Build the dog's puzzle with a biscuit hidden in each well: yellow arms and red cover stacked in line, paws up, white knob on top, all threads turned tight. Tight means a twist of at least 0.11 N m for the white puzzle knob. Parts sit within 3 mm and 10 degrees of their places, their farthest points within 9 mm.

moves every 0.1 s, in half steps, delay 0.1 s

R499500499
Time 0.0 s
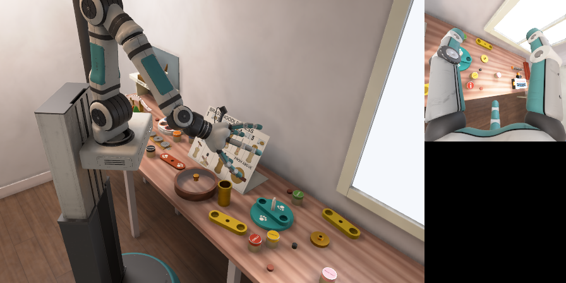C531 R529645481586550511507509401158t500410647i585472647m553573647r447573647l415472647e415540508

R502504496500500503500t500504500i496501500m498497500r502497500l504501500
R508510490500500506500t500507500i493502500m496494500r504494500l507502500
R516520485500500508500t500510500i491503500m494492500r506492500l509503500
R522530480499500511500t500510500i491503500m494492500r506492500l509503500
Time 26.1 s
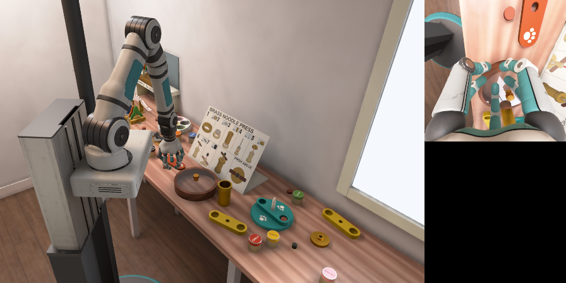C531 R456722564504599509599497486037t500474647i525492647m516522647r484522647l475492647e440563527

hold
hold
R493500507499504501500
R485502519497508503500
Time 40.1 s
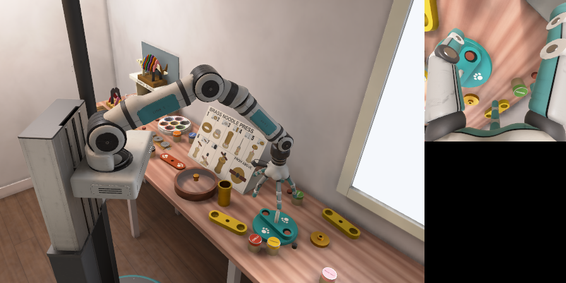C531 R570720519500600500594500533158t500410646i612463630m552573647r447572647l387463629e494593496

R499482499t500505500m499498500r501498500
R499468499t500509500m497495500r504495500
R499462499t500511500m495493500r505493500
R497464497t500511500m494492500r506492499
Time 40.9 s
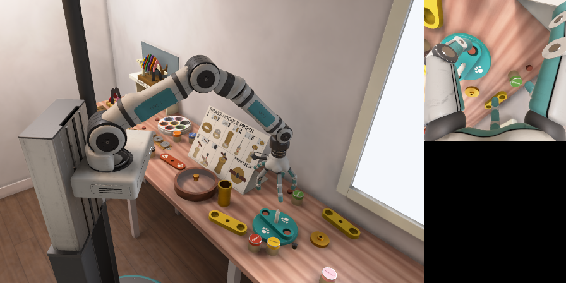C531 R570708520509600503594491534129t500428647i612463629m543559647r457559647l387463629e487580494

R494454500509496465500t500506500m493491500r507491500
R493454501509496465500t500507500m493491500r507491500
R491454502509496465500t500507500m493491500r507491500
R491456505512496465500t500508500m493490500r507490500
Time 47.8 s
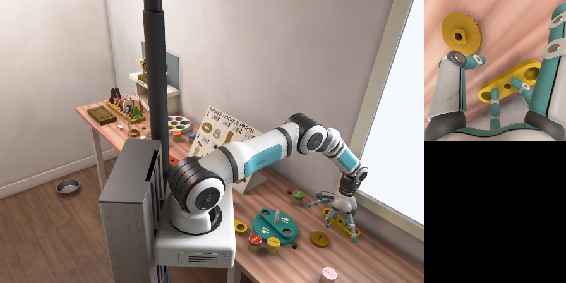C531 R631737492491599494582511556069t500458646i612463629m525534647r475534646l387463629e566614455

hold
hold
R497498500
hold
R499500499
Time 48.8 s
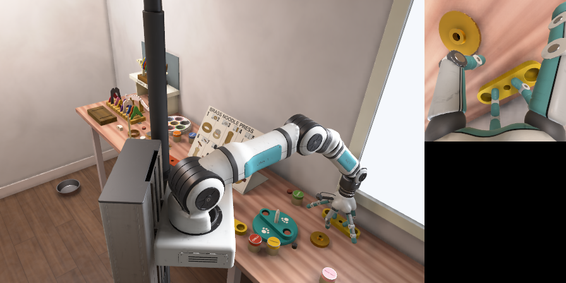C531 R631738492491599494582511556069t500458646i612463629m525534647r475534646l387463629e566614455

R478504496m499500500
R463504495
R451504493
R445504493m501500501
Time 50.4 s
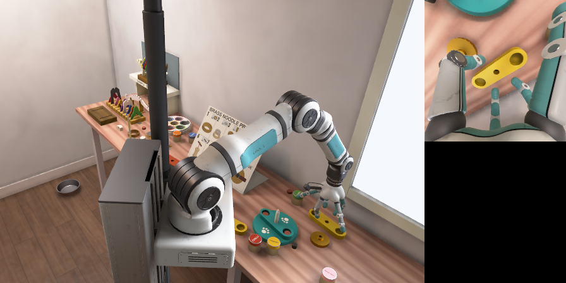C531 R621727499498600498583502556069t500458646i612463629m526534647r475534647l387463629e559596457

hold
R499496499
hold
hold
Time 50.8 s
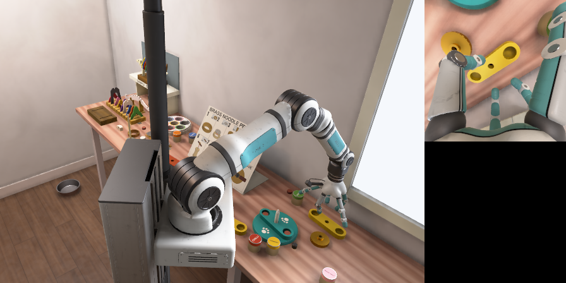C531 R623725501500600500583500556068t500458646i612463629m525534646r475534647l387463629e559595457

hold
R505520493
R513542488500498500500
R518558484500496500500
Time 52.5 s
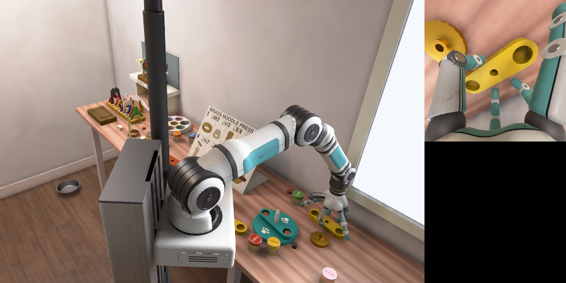C531 R627737498500600500581500558068t500458646i612463629m525534646r475534647l387463629e563605457

R478420496
R462414494
R442422493
R427436491
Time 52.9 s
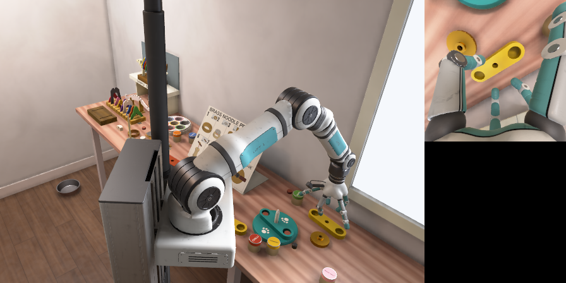C531 R621722498501600500581499558068t500458646i612463629m525534646r475534647l387463629e559593455

R414454488
R407470487499502501500
R403484488
R402492486501502501500
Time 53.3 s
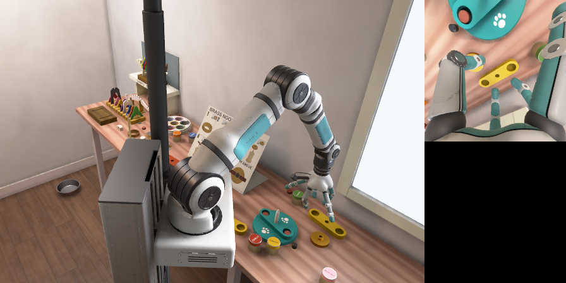C531 R601713495501600500582500558068t500458646i612463629m525534646r475534647l387463629e546575454

R400498488
R402498486
R411498488499502501500
R423498489
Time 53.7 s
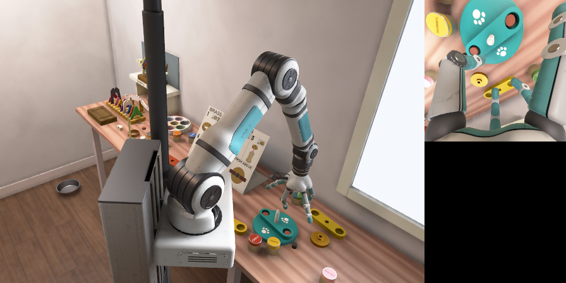C531 R580713493500600500582500557068t500458646i612463629m525534646r475534647l387463629e537567454

R441498491
R459498494
R478498496
hold
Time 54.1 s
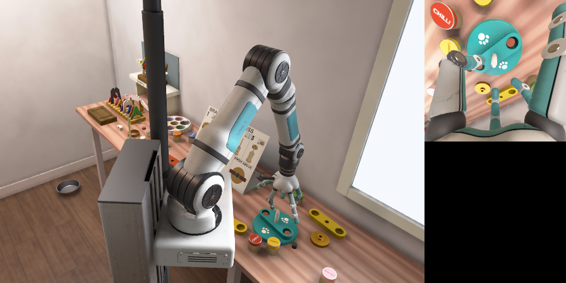C531 R571713492500600500583500556068t500458646i612463629m525534646r475534647l387463629e534564454

R499500499
hold
hold
hold
R499530499
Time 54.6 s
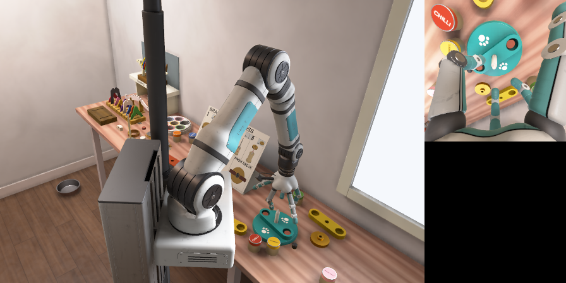C531 R571713492500600500583500556068t500458646i612463629m525534646r475534647l387463629e533564454

R499564499
R500584497
R500584497501500499500
R497572497
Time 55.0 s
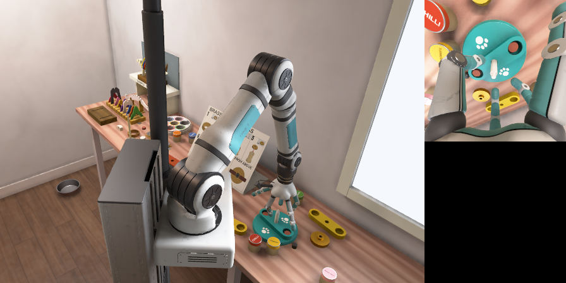C531 R571725492499600499583501556068t500458646i612463629m525534646r475534647l387463629e538572459

R497554497
R499536499
R497522497
R497510497
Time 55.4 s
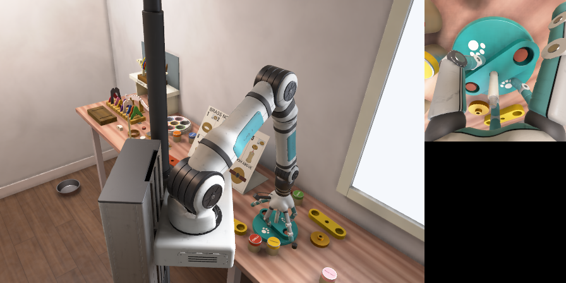C531 R571738492500600500583500556068t500458646i612463629m525534646r475534647l387463629e543581464

hold
hold
Rt500501500m500499500r502498499
Rt500505500m498497500r504495499
Rt500508500m496494500r505492499
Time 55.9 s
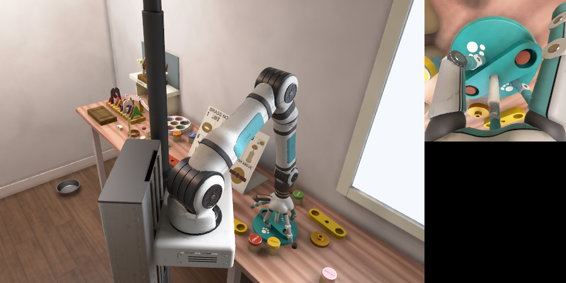C531 R571739492500600500583500556065t500459646i612463629m524533646r477533646l387463629e544582464

Rt500510500m494492500r506491500
Rr501497500
Rt500502499i499500501m500500499r501498499l501500501
Rt500505497i496501504m499498498r503496497l505502505
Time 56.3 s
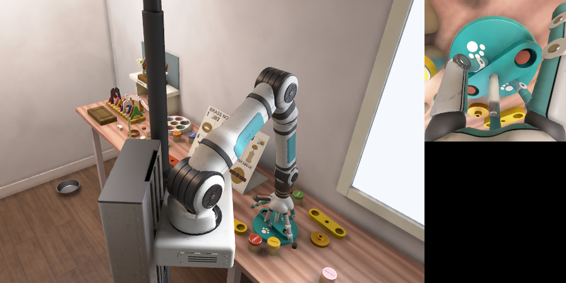C531 R571739492500600500583500556056t500464647i612463629m521530647r479530647l387463629e544582464

Rt500508496i494502505m498496497r504493497l506502505
Ri494502505r504494497l506502505
R499496501t500509497i494502505m497494498r504492497l506502505
R498496507i494502505m497494499r504492498l506502505
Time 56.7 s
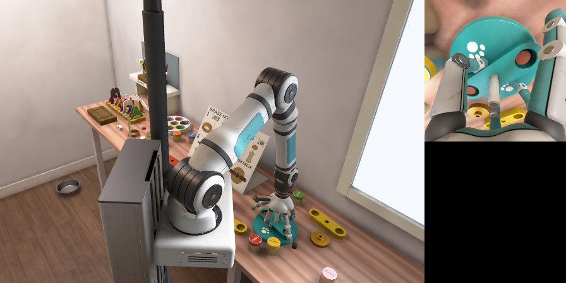C531 R571739492500600500583500556055t500465646i606465634m521530646r480529646l393466634e544582464

R498496513i494502504l506502505
R499496517i494502504l506502504
R497498521i494502504l505501503
R497498524i493502504
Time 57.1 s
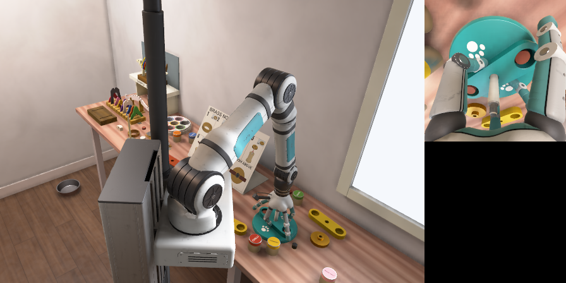C531 R571739496500600500583500556055t500464646i599468640m520529646r480528646l401468640e543583466

R496498525i494502504l504501503
R497498524t500507498i497501502m499496499r503495498l503501502
R498498518t500502499i502499499m500499499r501498499l501500500
R499498511t500500499i504499498m501500500r500501500l498500499
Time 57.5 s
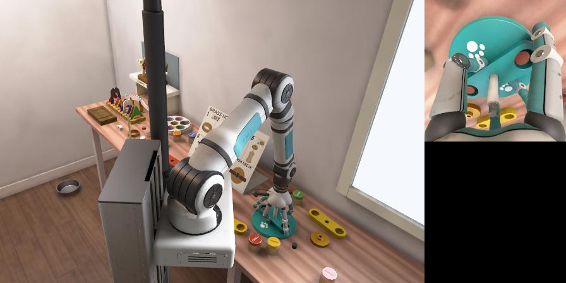C531 R571739501500600500583500556055t500463647i594469643m520529646r480528646l405469643e542584468

R498498504t500499500m501501500r499501500l497499498
Rr499501500
Rm501501500r499501500
Rt500498500m502503500r498503500l501500500
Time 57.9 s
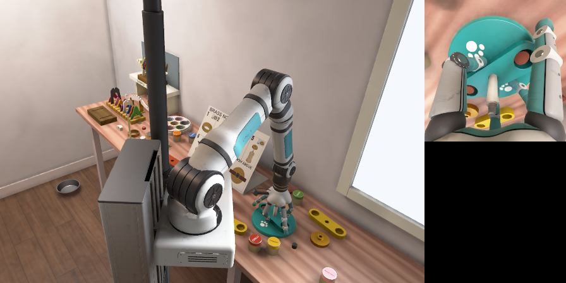C531 R571739502500600500583500556058t500462647i598468641m521530646r479529646l404469643e542585468

Rt500493499i505498496m505506500r495506500l493498495
R497494497t500491499i509497493m505506500r495507500l490497493
R497480497t500495500i511497492m504505500l483494487
R497466497i509497492r498503500l486495489
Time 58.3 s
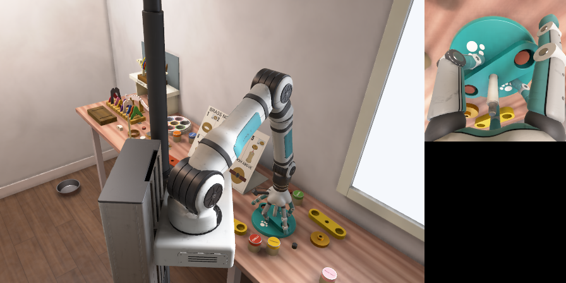C531 R571738502500600500583500556073t500454646i605466636m525536646r474536646l401468640e541583468

R497470497i507498494l490497492
R499484499
hold
hold
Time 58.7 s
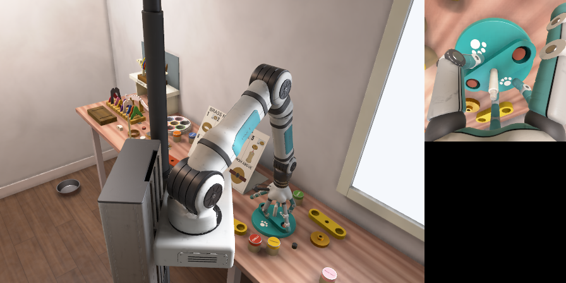C531 R571734501500600500583500556075t500454646i612464630m526537646r473537646l394466635e540580466

Rm501500500l496499497
hold
R497496500l496499497
R498496513500498500500l496498496
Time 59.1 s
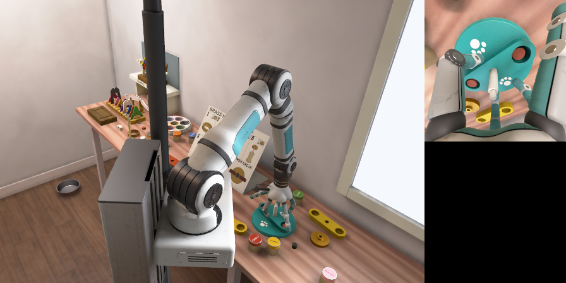C531 R571734501500600500583500556075t500454646i612464630m527537646r473537646l391465633e540580466

R497498530500496500500i500500499
R496498549500492500500l497499497
R495498563500490500500
R495496563500490500500
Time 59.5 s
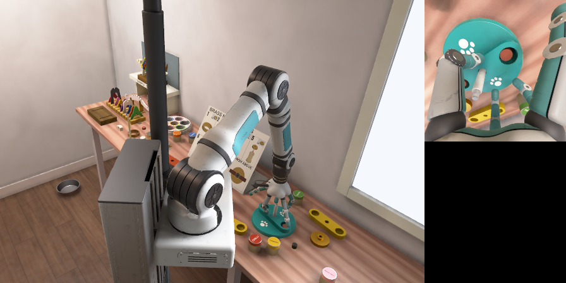C531 R571734509500600500580500560075t500454646i612464629m527537646r473537646l390464631e539582469

R494498554500490500500l497499497
R497500535
R498502518501496499500
R498504507
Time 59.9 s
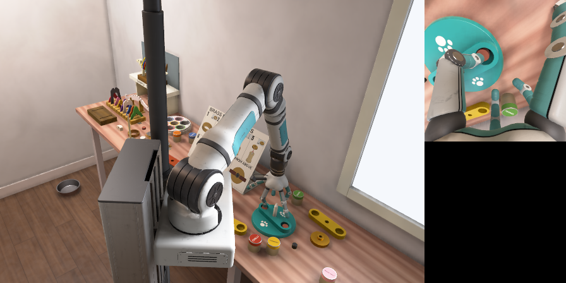C531 R570734520500600499576500564075t500454646i612464629m527537646r473537646l389464631e537587474

R499506501
R499506499
R497504497
hold
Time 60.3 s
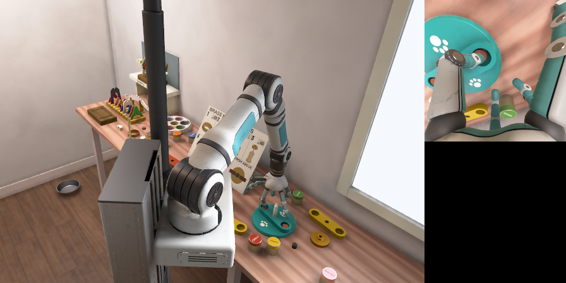C531 R570736521500600500576500565075t500454646i612464629m527537646r473537646l389464631e537588475

hold
hold
R500500497
hold
hold
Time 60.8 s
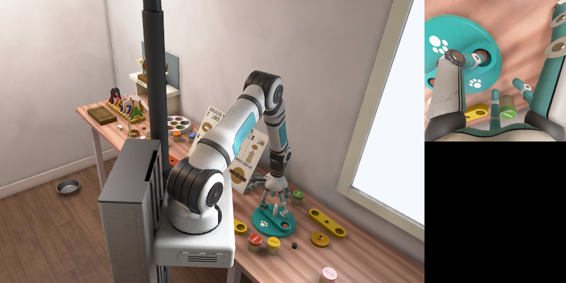C531 R571736520500600500576500565075t500454646i612464629m527537646r473537646l389464631e537588475

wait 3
R499498501
R500498503
R500498503
R500498503
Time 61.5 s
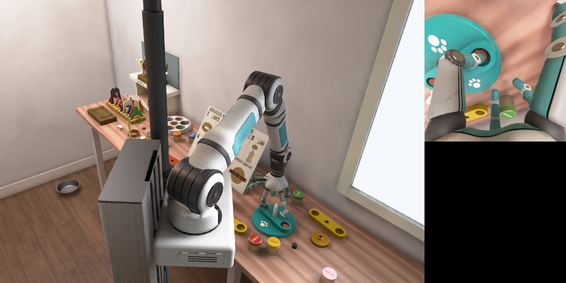C531 R571736521500600500576500565075t500454646i612464629m527537646r473537646l389464631e537589475

R499496501
R497494500t500499500
R499488499
R499484496
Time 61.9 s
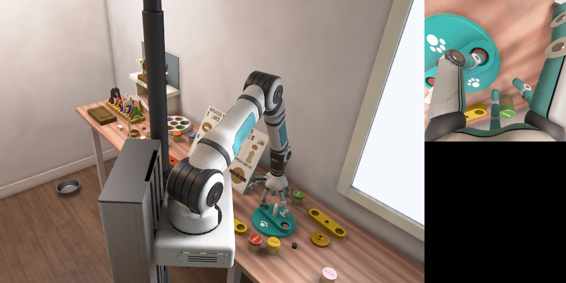C531 R571736522500600500576500565076t500454646i612464629m527537646r473537646l389464631e537589475

R500486479500504500500t500501500
R499490457500506500500t500501500
R500496438500508500500
R498500426500510500500
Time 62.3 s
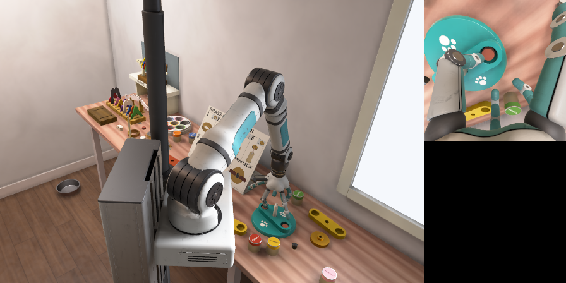C531 R571734516500600500578500563075t500454646i612464629m527537646r473537646l389464631e537585472

R498500429500512500500
R497498440500510500500
R499498463
R499500484500502500500
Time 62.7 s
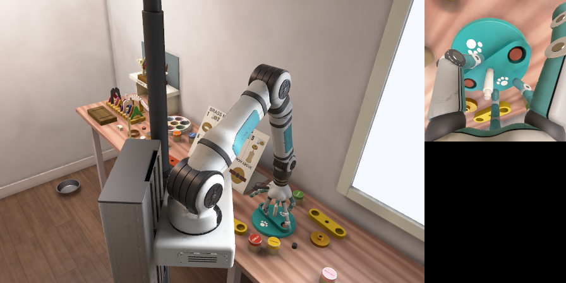C531 R571734502500600500582500557075t500454646i612464629m527537646r473537646l389464631e540581467

R499498496
hold
R497498497
hold
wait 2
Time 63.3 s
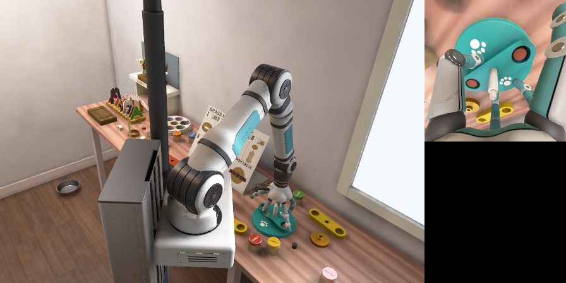C531 R571734501500600500583500556075t500454646i612464629m527537646r473537646l389464631e540580466

R513498491500504500500
R529496482500508500500
R550496471500512500500
R564496464500514500500
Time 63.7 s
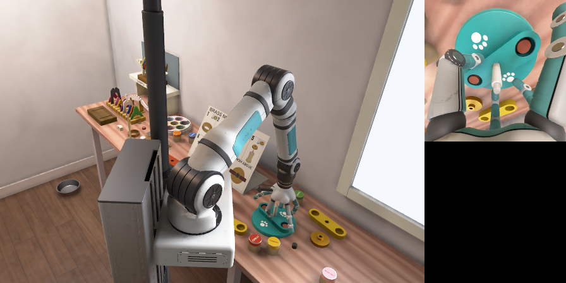C531 R575734499500600500585500553075t500454646i612464629m527537646r473537646l389464631e542581465

R564498464500516500500
R554498470500514500500
R535500479500508497500
R518502487500504497500
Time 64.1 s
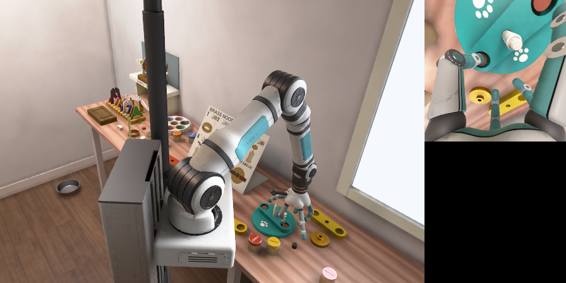C531 R588734493500600500590500544075t500454646i612464629m527537646r473537646l389464631e549583460

R505506493
R500506497
R499506499500500500500
R499504499
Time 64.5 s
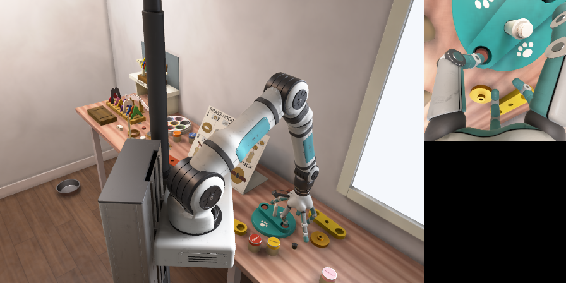C531 R590735492500600500590500543075t500454646i612464629m527537646r473537646l389464631e550584459

hold
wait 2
R497498500
hold
hold
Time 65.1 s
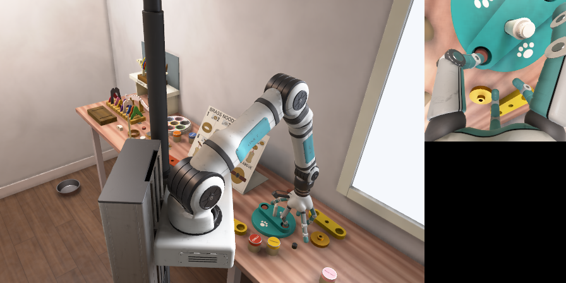C531 R590736492500600500590500543075t500454646i612464629m527537646r473537646l389464631e550585459

hold
R497500497
hold
hold
Rt500499500
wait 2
R497498500
R497500503
R496500504t500500501
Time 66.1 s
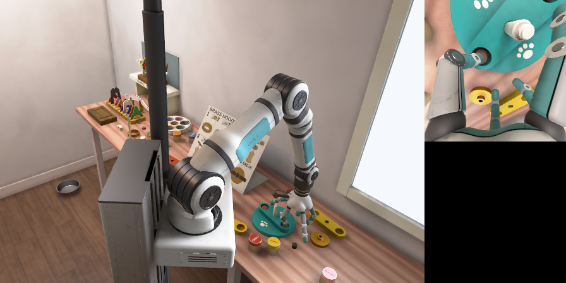C531 R590736492500600500590500543076t500454646i612464629m527537646r473537646l389464631e550585460

R494498505
hold
R497494500
R497488497t500499500
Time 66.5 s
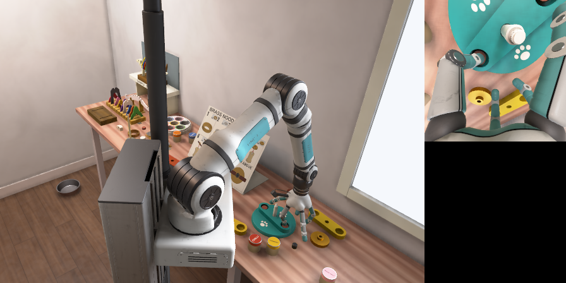C531 R589736493500600500590500543075t500454647i612464629m527537646r473537646l389464631e550585460

R496482498
R481484506500496500500t500500499
R462492515500492500500
R445498523500486500500
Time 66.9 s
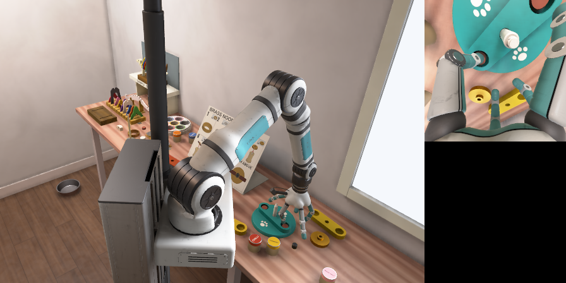C531 R585734495500600500589500545076t500454646i612464629m527537646r473537646l389464630e547582461

R435500529500484500500
R436500528500484500500
R447500521500486500500
R467498511
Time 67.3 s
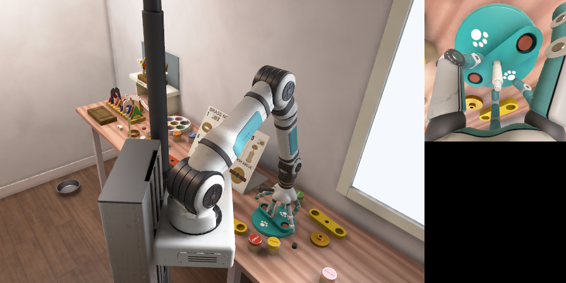C531 R573734501500600499583500555076t500454646i612464629m527537646r473537646l389464630e541581466

R484498503
hold
hold
R499498499
hold
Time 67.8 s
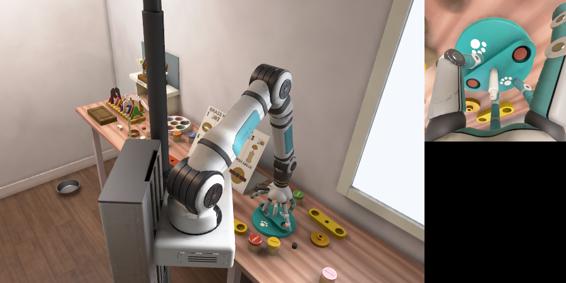C531 R571734501500600500583500556076t500454646i612464629m527537646r473537646l389464630e540580466

hold
R513498491500502500500
R529498482501506499500
R550496471503512500500
R563496465500516500500
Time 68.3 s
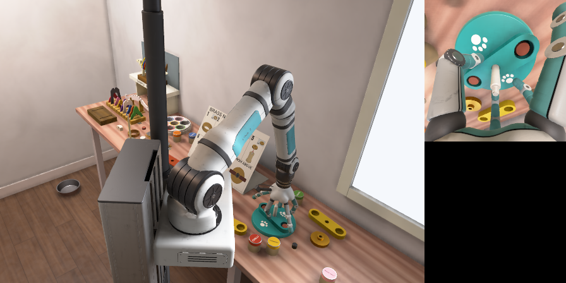C531 R574734500500600500584500554076t500454646i612464629m527537646r473537646l389464630e542581465

R564496466500516500500
R554498470500512500500
R535500479500508500500
R519502488499504499500
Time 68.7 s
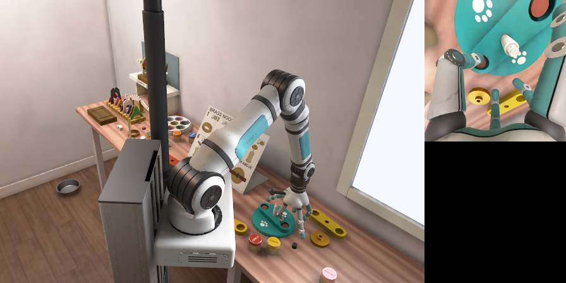C531 R587734493500600500589500545076t500454646i612464629m527537646r473537646l389464630e548583460

R506506495
R500508497
R497508497
R499506499
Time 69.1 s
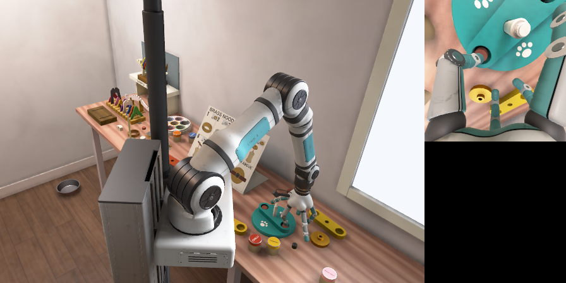C531 R590735492500600500590500543076t500454646i612464629m527537646r473537646l389464630e550584459

R496504501
R494500503
R493500504
R494500505t500500501
